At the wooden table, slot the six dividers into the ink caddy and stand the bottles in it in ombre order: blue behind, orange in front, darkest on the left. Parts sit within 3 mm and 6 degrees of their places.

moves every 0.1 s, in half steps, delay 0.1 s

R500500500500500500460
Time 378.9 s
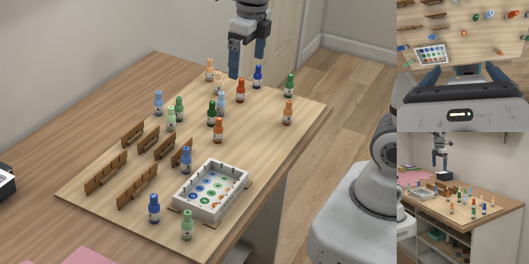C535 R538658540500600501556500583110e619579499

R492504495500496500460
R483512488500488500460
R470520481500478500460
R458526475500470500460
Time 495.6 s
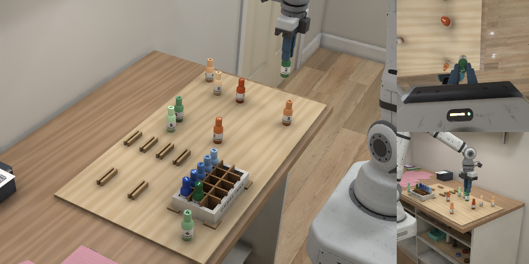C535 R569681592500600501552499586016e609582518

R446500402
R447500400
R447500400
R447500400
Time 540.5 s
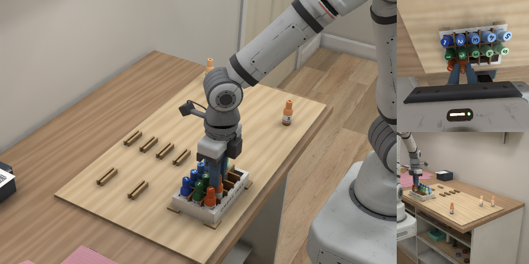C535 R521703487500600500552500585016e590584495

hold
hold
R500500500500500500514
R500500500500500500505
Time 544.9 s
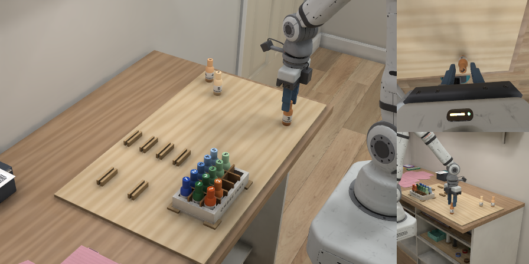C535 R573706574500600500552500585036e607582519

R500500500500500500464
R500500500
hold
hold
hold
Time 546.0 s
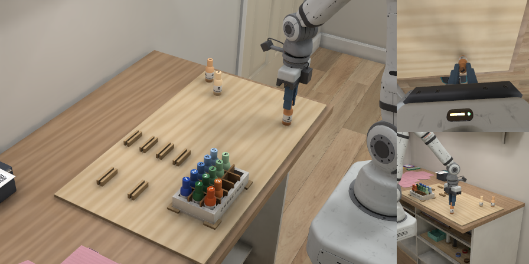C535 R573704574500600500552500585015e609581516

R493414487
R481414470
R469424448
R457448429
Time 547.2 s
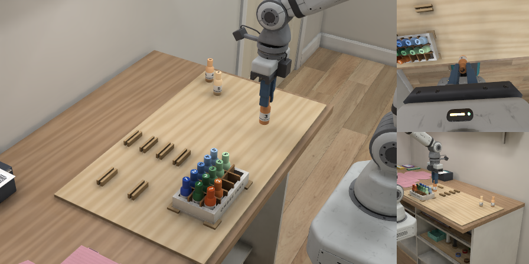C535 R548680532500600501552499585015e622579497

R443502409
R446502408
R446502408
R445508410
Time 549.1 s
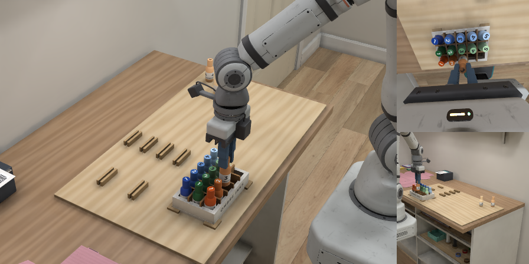C535 R525694494500600500552500585015e600581497

R500522500
R502528500
R500534500
R500532500
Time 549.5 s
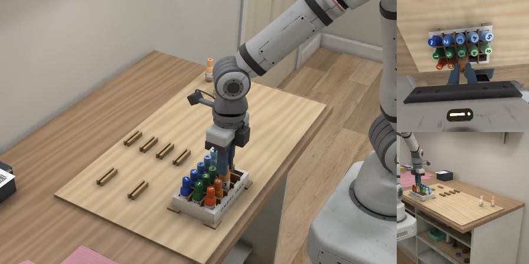C535 R525700494500600500552500585015e595582497

R500526500
R502514500
hold
hold
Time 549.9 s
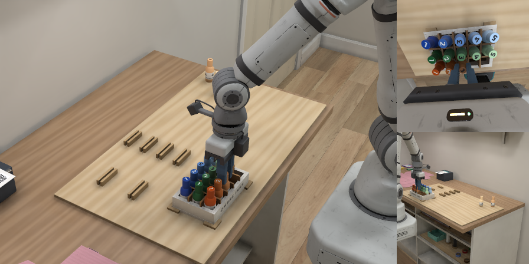C535 R525704494500600500552500585015e593583497

R500502500500500500514
R500500500500500500505
hold
hold
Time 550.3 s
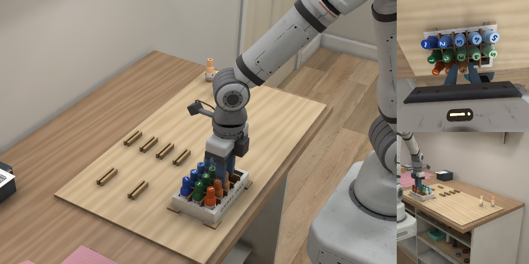C535 R525705494500600500552500585021e593583497

R500500500
hold
R500488500
R500466500
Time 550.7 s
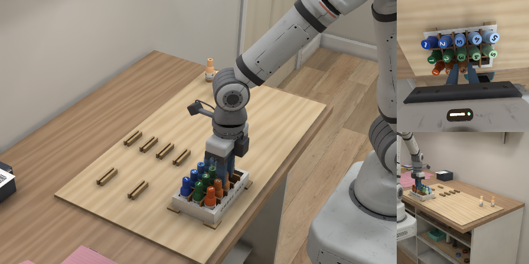C535 R525704494500600500552500585020e594582497

R501452512
R500450534
R497464564500500500515
R496482590
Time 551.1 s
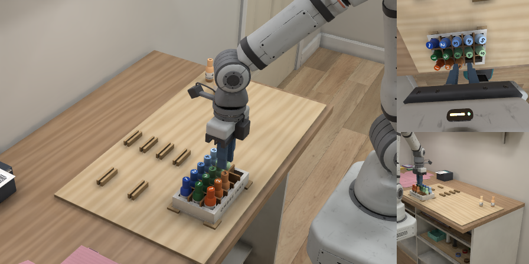C535 R525694501499600500552500585020e600581499

R497496606
R496500612
R496502612
R496502612
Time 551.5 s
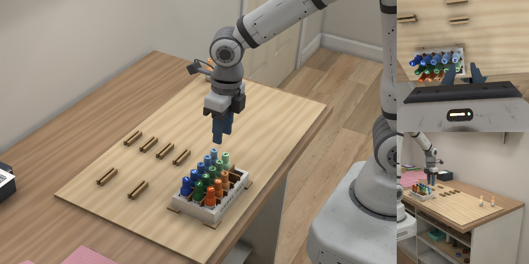C535 R524694525499600500552501585035e598582504

R496502614
R496500614
R496502614
R498502614
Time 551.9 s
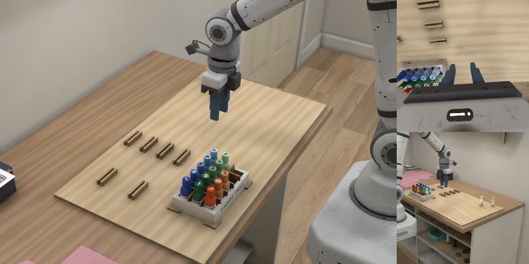C535 R523694549500600500552501585035e592584513

R496502614
R496500612
R496500612
R496502614
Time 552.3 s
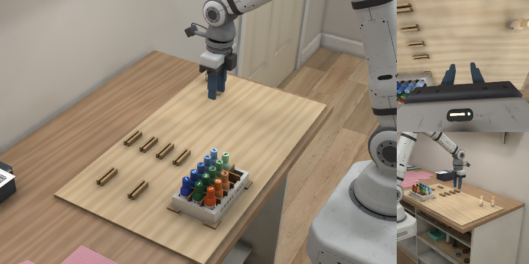C535 R523694574500600500552500585035e586589524

R496502614
R496502612
R496500612
R496500612500500500500
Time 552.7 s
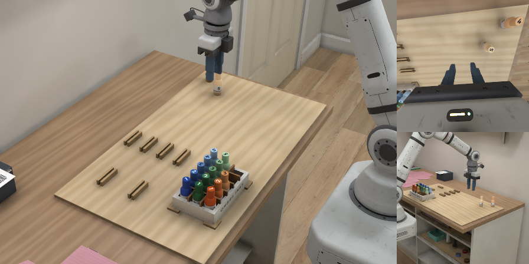C535 R522694598500600500552500585035e581596538

R496502612
R496502612
R497504604
R498508590
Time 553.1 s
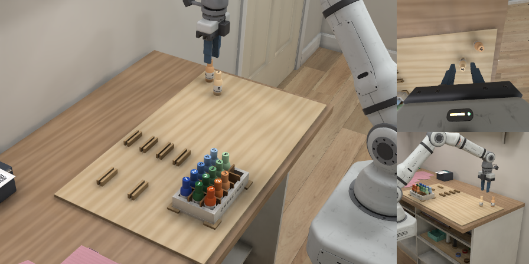C535 R521694622500600499552501585035e576608553

R499516564
R498526534
R499524512
R500512502
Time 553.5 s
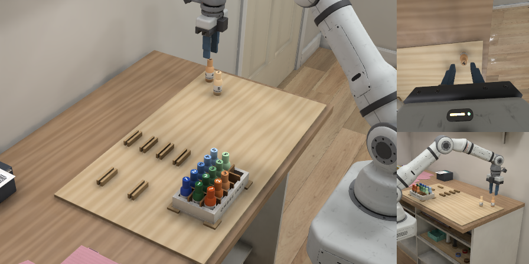C535 R521699631500600500552500585035e574615560

hold
hold
hold
hold
R502516502
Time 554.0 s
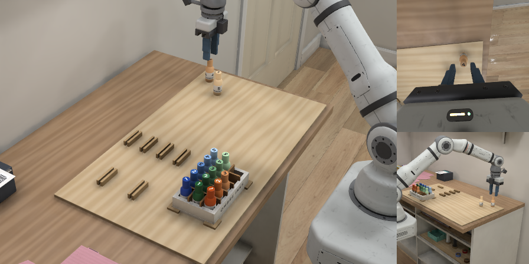C535 R521699631500600500552500585035e574615560

R502530504
R502536504
R502530500
R502518498
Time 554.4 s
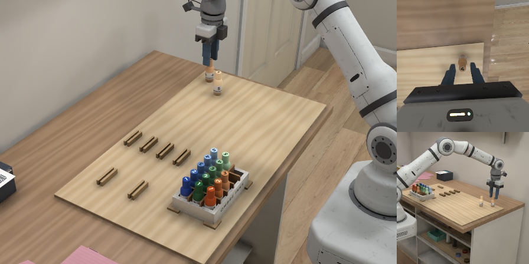C535 R521706632500600500552500585035e573617561

hold
hold
R500498500500500500464
hold
hold
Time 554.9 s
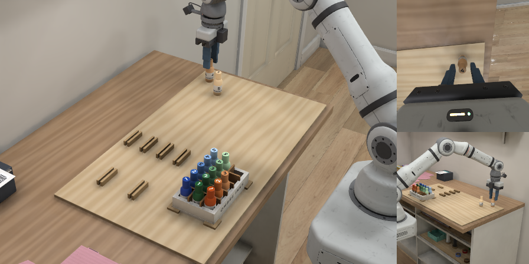C535 R521706632500600500552500585029e573617561

hold
hold
hold
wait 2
R500478500
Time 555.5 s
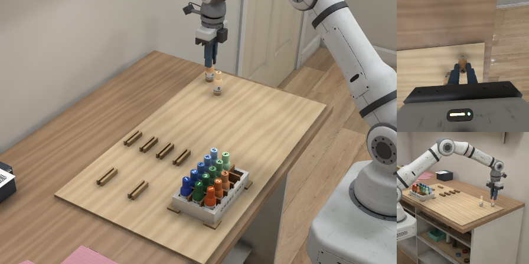C535 R521706632500600500552500585016e573617561

R500454498
R501426492
R502410482
R503410458
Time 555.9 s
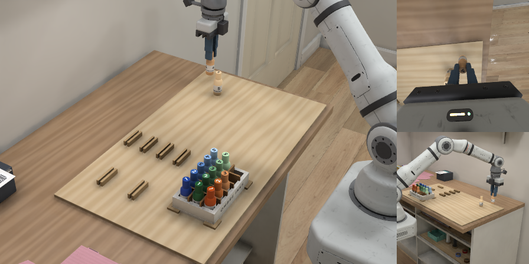C535 R521695631500600500552500585016e576612557

R503426432
R506452410
R507476396
R508492392
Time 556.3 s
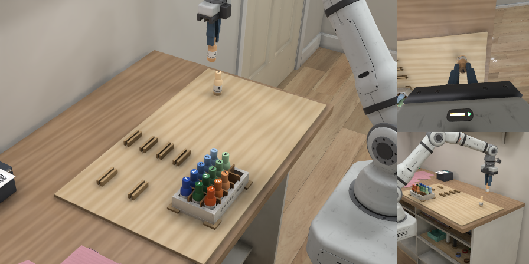C535 R522682615500600500552500585016e581599544

R506496390
R506498390
R508498390
R508498392
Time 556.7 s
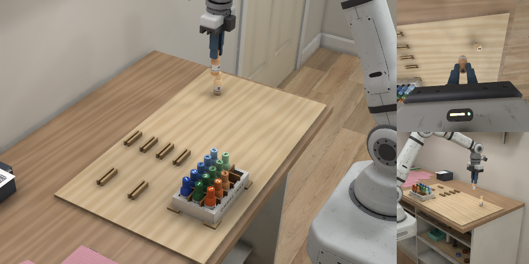C535 R524681591500600500552500585016e587589529

R508498392
R508500390
R508500390
R506498392
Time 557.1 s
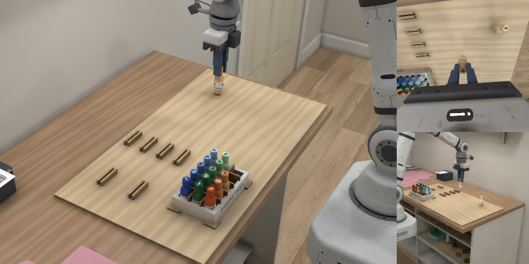C535 R525681567500600500552500585016e595584516

R506498392
R508498390
R508498390
R506498392
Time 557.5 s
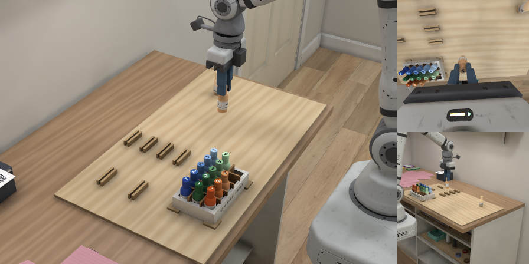C535 R527681544500600501552500585016e603581506

R506500392
R506500392
R506500392
R505502394
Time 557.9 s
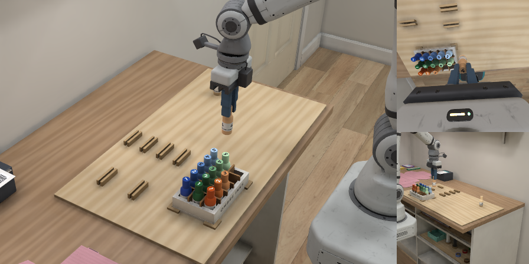C535 R528681520500600501552500585016e609580500

R505510402
R504532428
R501552458
R498554482
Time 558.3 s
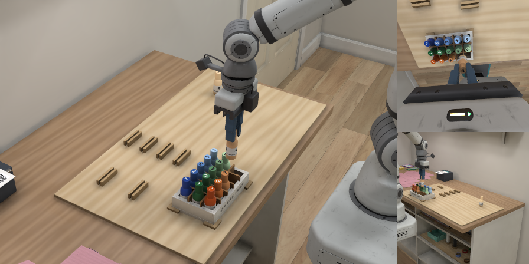C535 R529686502500600500552500585016e608580498

R499542494500500500500
R500522500
R500506500
hold
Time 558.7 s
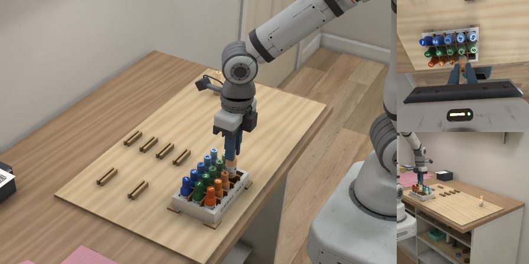C535 R529693501500600500552500585016e604580499

hold
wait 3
R500508500
R502516500
R502520500
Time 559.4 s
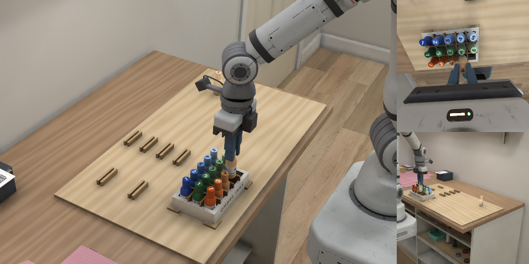C535 R529694501500600500552500585016e603580499

R500522500
R500528500
R500534500
R500532500
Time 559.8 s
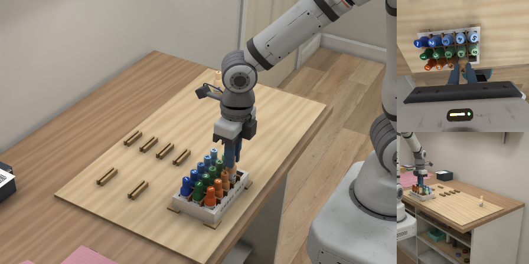C535 R529700501500600500552500585016e599581499

R500526500
R500514500
hold
hold
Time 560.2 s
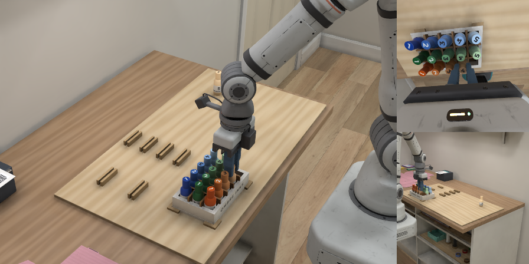C535 R529705501500600500552500585016e596582499

R500500500500500500515
R500500500500500500505
hold
hold
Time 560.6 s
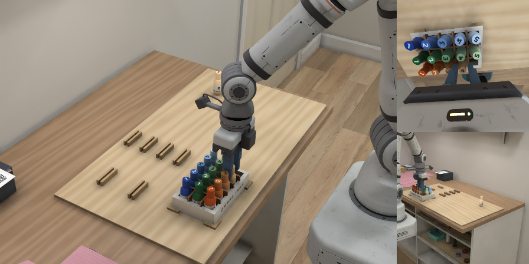C535 R529705501500600500552500585030e596582499

hold
hold
R500496500
R500478500
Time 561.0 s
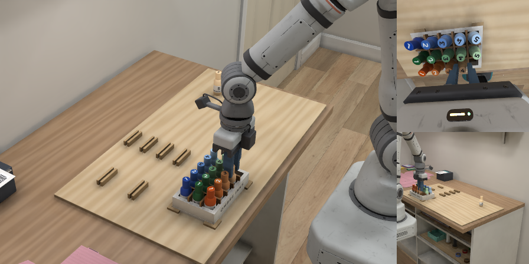C535 R529704501500600500552500585021e597582499

R500456502
R500442518
R500440540500500500515
R498460570
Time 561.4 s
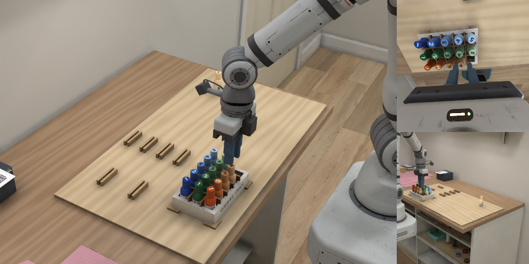C535 R529693505499600500552500585021e604580499

R498482596
R496496610
R498500612
R500502613
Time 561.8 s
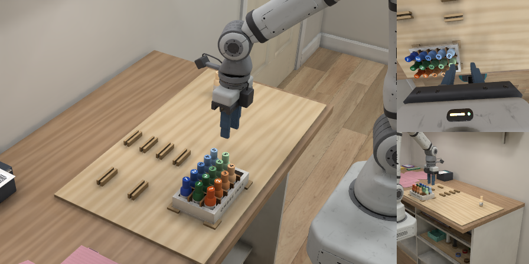C535 R529691527499600499552501585036e602581504

R498502612
R498502614
R498502614
R498502612
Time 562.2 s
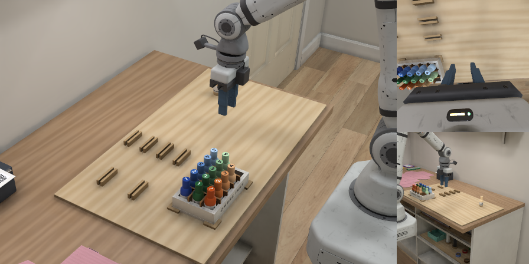C535 R528691551500600499552501585036e596583512

R498502612
R498502614
R498502614
R498502612
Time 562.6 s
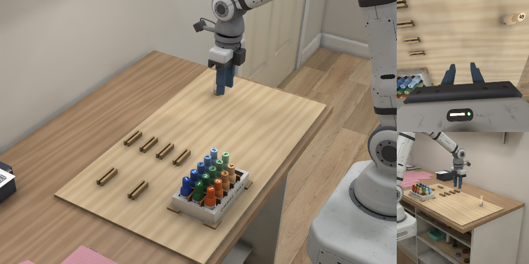C535 R528691576500600499552501585036e590587523

R496502612
R498502614
R498504610
R498514596
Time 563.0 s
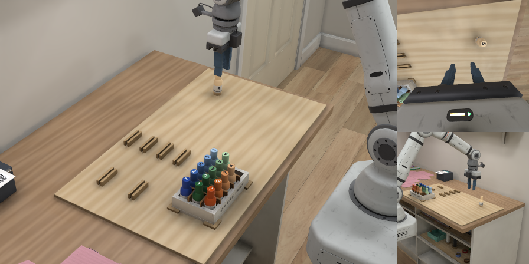C535 R528691600500600500552500585036e584594537

R498526576
R499534546
R500534520
R500522504
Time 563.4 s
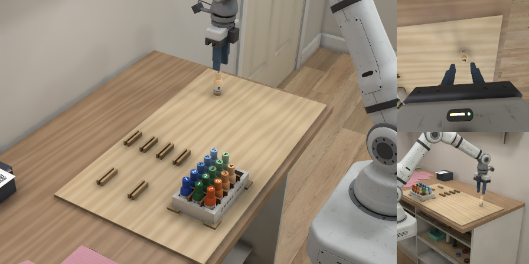C535 R528698611500600500552500585036e581600546

hold
hold
hold
hold
R498516504
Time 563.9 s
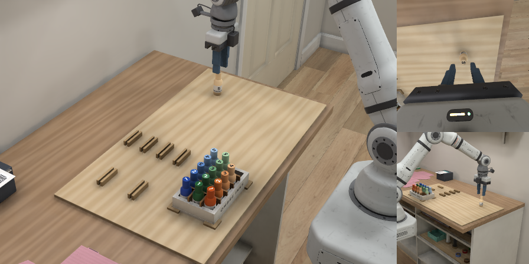C535 R528699611500600500552500585036e581600546

R497530508
R497536508
R500530504
R500516500
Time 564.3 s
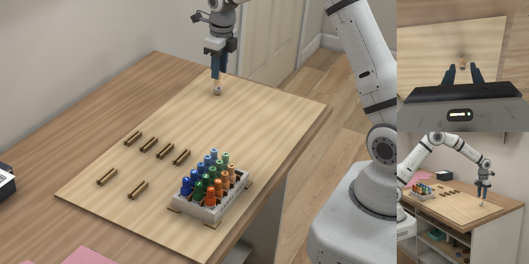C535 R527706612500600500552500585036e579603549

R500506500
hold
R500498500500500500464
R500498500
hold
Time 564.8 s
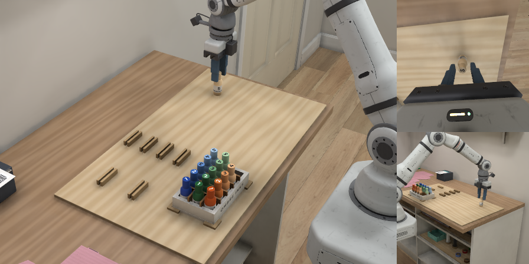C535 R527706612500600500552500585027e578604549

hold
hold
hold
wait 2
R500480500
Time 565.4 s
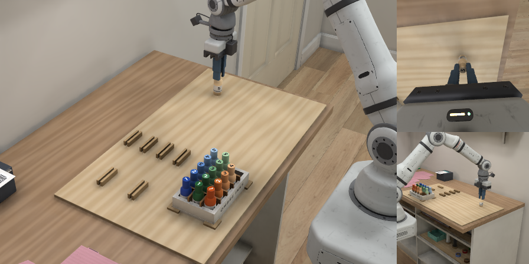C535 R527706612500600500552500585015e578603549

R500456498
R501428494
R502412484
R502410460
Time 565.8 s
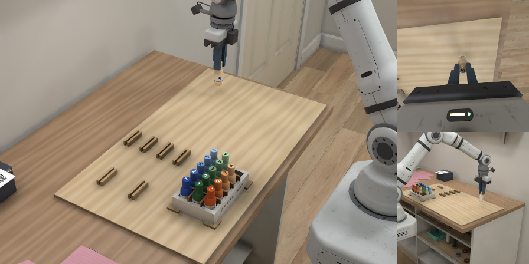C535 R527693611500600500552500585015e582599544

R503424434
R506450412
R507474400
R507490394
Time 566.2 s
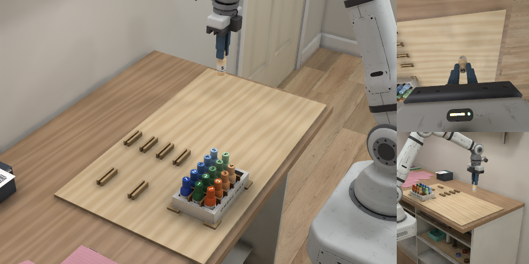C535 R528681593500600501552499585015e589590530

R508496392
R508498392
R506500392
R506500392
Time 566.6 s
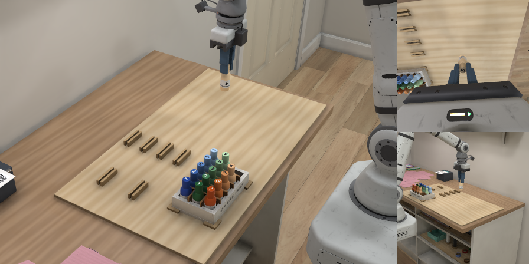C535 R529681570500600501552499585015e596584517

R507500394
R507498394
R506498392
R506498392
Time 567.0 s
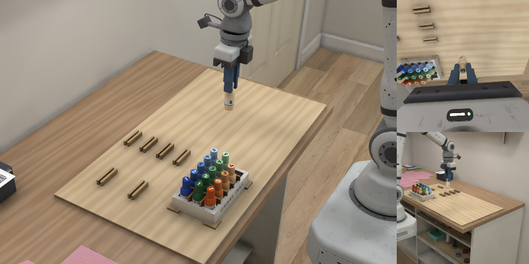C535 R531681547500600501552499585015e604581507

R508500392
R508500392
R506500392
R505502396
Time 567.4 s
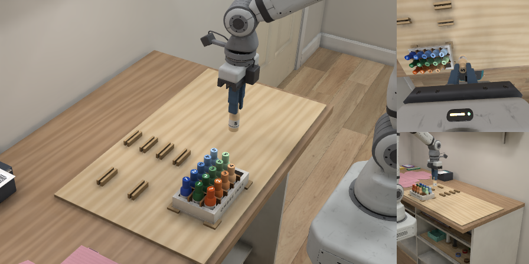C535 R532681523500600501552499585015e612579500

R504510406
R503534432
R500554460
R498554482
